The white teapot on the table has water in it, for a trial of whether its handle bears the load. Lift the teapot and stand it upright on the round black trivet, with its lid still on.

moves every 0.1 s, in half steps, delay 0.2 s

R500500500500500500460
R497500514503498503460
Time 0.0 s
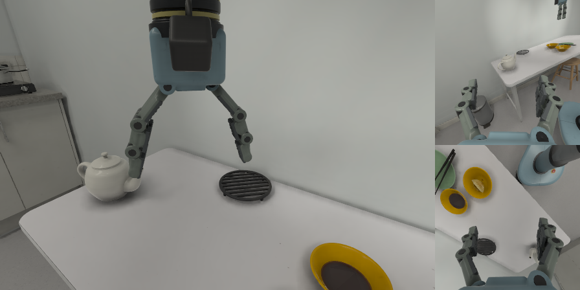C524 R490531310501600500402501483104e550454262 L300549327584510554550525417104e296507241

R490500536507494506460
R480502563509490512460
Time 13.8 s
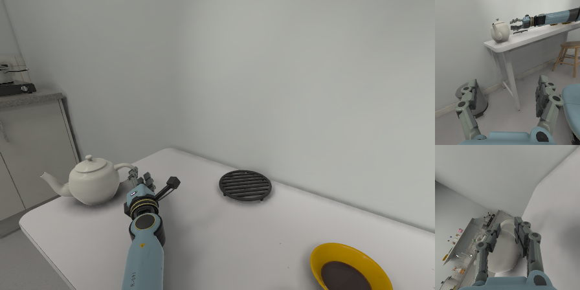C524 R438586394461494592548584526029e473590261 L300614327584510554550525417104e295573239

R489518504487480471500
R489518504485480471500
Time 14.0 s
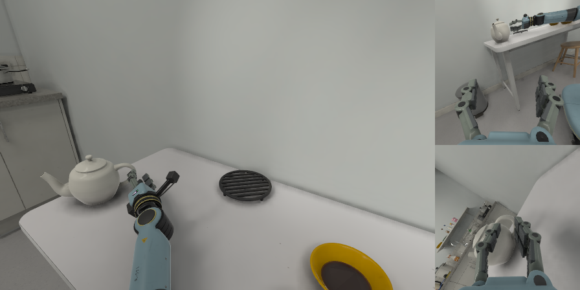C524 R436589394453504588557578527029e477589265 L300614327584510554550525417104e295573239

R492512503488486479500
hold
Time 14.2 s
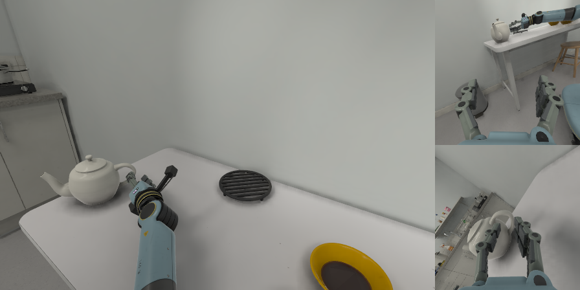C524 R435590395448511585561574528029e478588266 L300614327584510554550525417104e295573239

hold
hold
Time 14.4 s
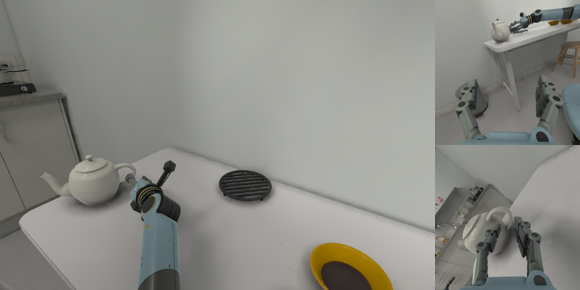C524 R435592395446517582565571528029e479588269 L300614327584510554550525417104e295573239

hold
R498500501
R492508507
R485516516
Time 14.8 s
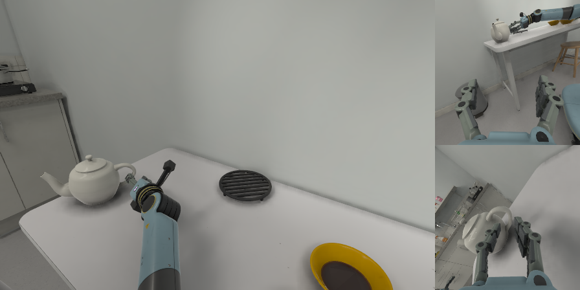C524 R435592395446518582565571528029e479588269 L300614327584510554550525417104e295573239

R478520527
R474520535
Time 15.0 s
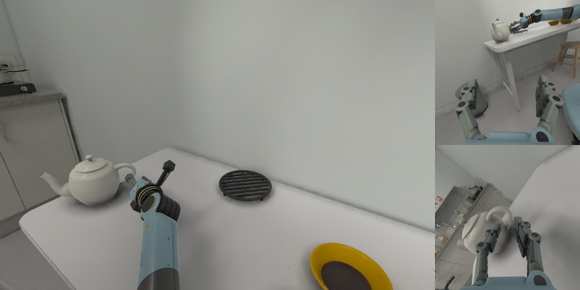C524 R434592396446518582565571528029e478588270 L300614327584510554550525417104e295573239

R475516537502500499500
R478512534
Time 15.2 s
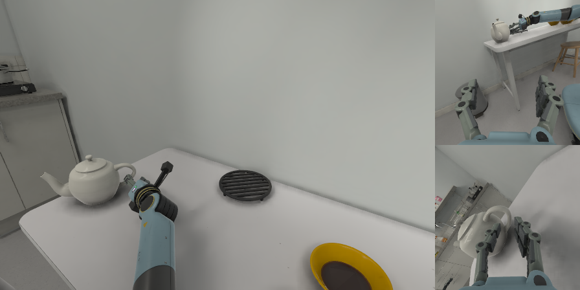C524 R432594398446517582565571528029e475587272 L300614327584510554550525417104e295573239

R481508528
R482506526
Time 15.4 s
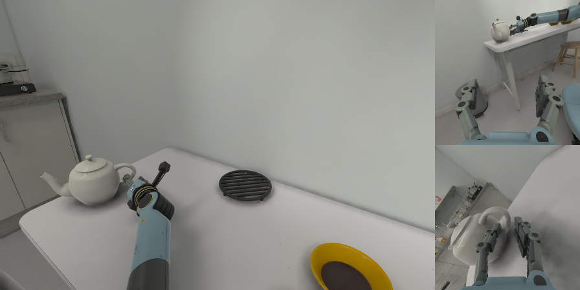C524 R429596402446517582565571528029e472587276 L300614327584510554550525417104e295573239

R485504523
R488502519
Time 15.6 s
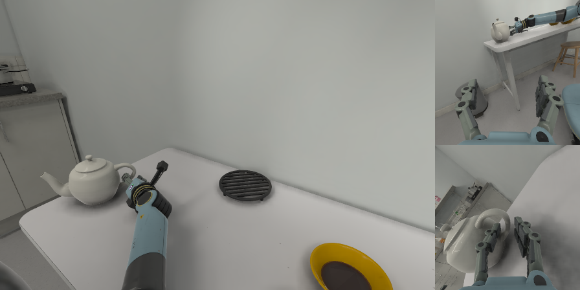C524 R426597406446517582565570529029e468585281 L300614327584510554550525417104e295573239

R493500511
hold
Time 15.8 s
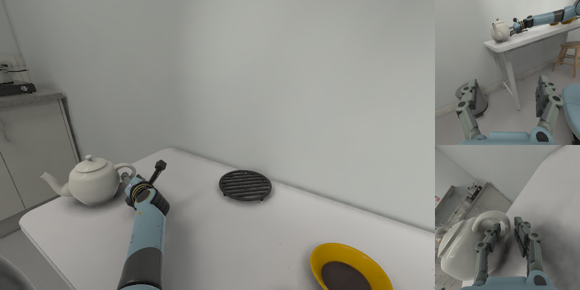C524 R425598408446517582565571529029e468585282 L300614327584510554550525417104e295573239

hold
R502500499500500500471
